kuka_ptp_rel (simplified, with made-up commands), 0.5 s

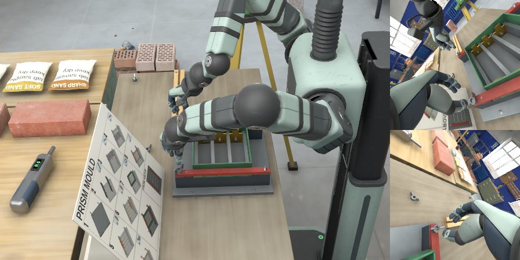R joints 142 -8 45 115 62 -15 61, 450 -87 119, 0 -1 -100, 70 -72 1, 25, tips 12 21 104, 19 58 105, 5 59 105, -8 34 55. L joints 141 33 26 118 6 -18 -75, 449 120 118, 0 -1 -100, -36 93 -2, 26, tips 13 -20 104, 20 -58 105, 5 -58 105, -8 -34 55. Torso joints 722. Base. Camera 321 1182 1065, 5 -78 -63, -100 -3 -5

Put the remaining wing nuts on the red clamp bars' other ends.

R: PTP_REL {A1 0.58, A2 -1.21, A3 1.21, A4 -0.03, A5 0.69, A6 -1.05, A7 0.99}
L: PTP_REL {A1 1.00, A2 1.57, A3 -1.04, A4 1.23, A5 -0.08, A6 0.12, A7 -1.12}
L: GRIP(25.4)
SET_base({forward 32.8, left -92.9, turn_left -9.31})
